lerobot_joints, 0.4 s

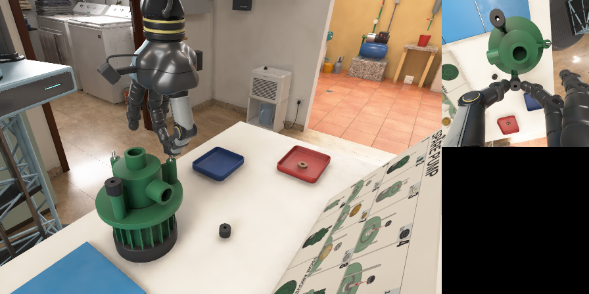R joints 53 46 70 108 -46 64 -111, 661 -28 222, -4 3 -100, -84 54 5, 18, tips 0 -22 175, 30 96 176, 0 20 178, -30 94 176. Torso joints 564. Base. Camera 896 -412 467, -29 81 -51, 94 35 3
{"j1.pos": 52.5, "j2.pos": 45.7, "j3.pos": 70.0, "j4.pos": 108.4, "j5.pos": -46.1, "j6.pos": 64.1, "j7.pos": -111.3, "grip.pos": 12, "thumb_x.pos": 0.0, "thumb_y.pos": -21.9, "thumb_z.pos": 175.4, "index_x.pos": 30.3, "index_y.pos": 95.9, "index_z.pos": 176.2, "middle_x.pos": 0.0, "middle_y.pos": 19.8, "middle_z.pos": 177.6, "ring_x.pos": -30.3, "ring_y.pos": 94.4, "ring_z.pos": 176.1, "t1.pos": 564.0, "forward.pos": 0.0, "left.pos": 0.0, "turn_left.pos": 0.0}

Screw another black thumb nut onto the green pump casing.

{"j1.pos": 52.3, "j2.pos": 46.0, "j3.pos": 69.6, "j4.pos": 108.6, "j5.pos": -46.5, "j6.pos": 63.6, "j7.pos": -111.1, "grip.pos": 3, "thumb_x.pos": 0.0, "thumb_y.pos": -8.5, "thumb_z.pos": 170.7, "index_x.pos": 30.3, "index_y.pos": 95.8, "index_z.pos": 176.3, "middle_x.pos": 0.0, "middle_y.pos": -1.1, "middle_z.pos": 169.3, "ring_x.pos": -30.3, "ring_y.pos": 94.2, "ring_z.pos": 176.2, "t1.pos": 564.0, "forward.pos": 0.0, "left.pos": 0.0, "turn_left.pos": 0.0}
